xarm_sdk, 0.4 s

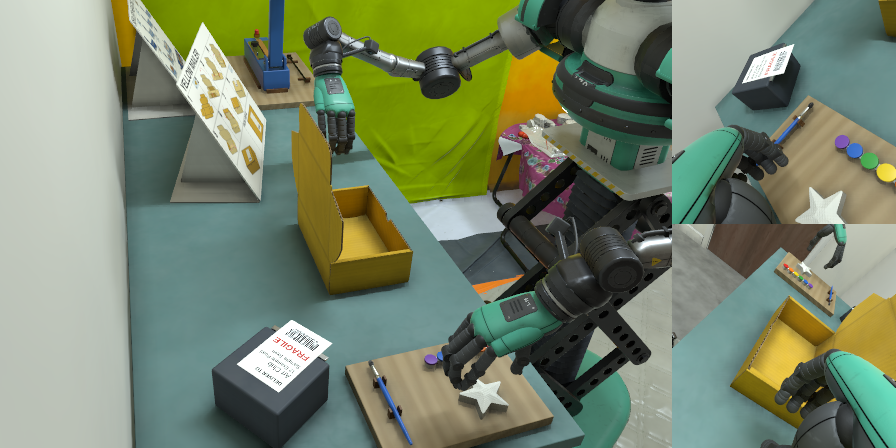R 514 -192 139, -1 0 -100, 1 100 0, 34, tips 15 22 124, 21 71 125, 4 72 126, -12 72 122, -27 74 109. L 489 401 93, 0 -1 -100, -97 24 0, 70, tips 15 -4 125, 21 -89 126, 4 -90 125, -12 -90 122, -27 -89 109. Base. Camera 866 865 689, -26 -79 -56, -96 29 4
right.set_servo_cartesian([514.0, -192.1, 138.7, 179.9, -0.5, 179.3])
right.set_gripper_position(303)
right.move_thumb(15.2, 22.2, 124.4)
right.move_index(20.6, 71.4, 125.3)
right.move_middle(3.7, 71.6, 125.5)
right.move_ring(-12.4, 72.0, 121.7)
right.move_little(-27.4, 73.9, 109.3)
left.set_servo_cartesian([489.4, 401.0, 93.2, -179.9, -0.4, -104.1])
left.set_gripper_position(620)
left.move_thumb(14.8, -4.4, 124.7)
left.move_index(20.8, -89.3, 125.5)
left.move_middle(4.1, -89.6, 125.2)
left.move_ring(-12.4, -90.1, 121.5)
left.move_little(-27.1, -88.8, 109.3)
base.move(0.0, 0.0, 0.0)

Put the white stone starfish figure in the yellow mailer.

right.set_servo_cartesian([514.0, -192.0, 138.5, 179.9, -0.5, 179.2])
right.set_gripper_position(301)
right.move_thumb(15.5, 22.3, 124.0)
right.move_index(20.5, 71.6, 125.3)
right.move_middle(3.7, 71.8, 125.6)
right.move_ring(-12.4, 72.4, 121.7)
right.move_little(-27.3, 73.7, 109.3)
left.set_servo_cartesian([485.5, 399.8, 43.6, -179.9, -0.5, -104.2])
left.set_gripper_position(622)
left.move_thumb(14.9, -4.1, 124.7)
left.move_index(21.6, -89.1, 125.5)
left.move_middle(4.0, -89.8, 125.2)
left.move_ring(-12.5, -90.5, 121.5)
left.move_little(-27.8, -91.1, 108.6)
